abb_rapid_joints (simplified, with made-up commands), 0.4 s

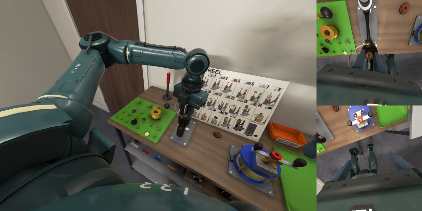R joints 131 45 -94 119 -52 98 -105, 317 -154 317, 0 0 -100, 0 -100 0, 110. L joints 108 42 -101 111 103 -87 56, 417 155 169, 0 0 -100, -19 -98 0, 26. Torso joints 333. Base. Head 37 40. Camera 97 51 483, 61 46 -64, 60 -80 0
T_ROB_R: MoveAbsJ [131.2,45.4,-94.4,118.9,-52.5,97.8,-104.9], v10, fine, tool0;
T_ROB_R: g_MoveTo 110.0;
T_ROB_L: MoveAbsJ [107.8,42.2,-100.9,110.9,102.6,-86.6,55.9], v10, fine, tool0;
T_ROB_L: g_MoveTo 26.0;
Set_torso [333.4];
Set_base [0.0,0.0,0.0];
Set_head [37.0,40.1];

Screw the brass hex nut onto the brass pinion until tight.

T_ROB_R: MoveAbsJ [131.2,45.3,-94.3,118.8,-52.4,97.9,-104.9], v10, fine, tool0;
T_ROB_L: MoveAbsJ [110.5,42.0,-104.2,111.0,104.2,-84.6,104.8], v40, fine, tool0;
Set_base [-0.1,0.2,0.0];
Set_head [36.9,40.1];
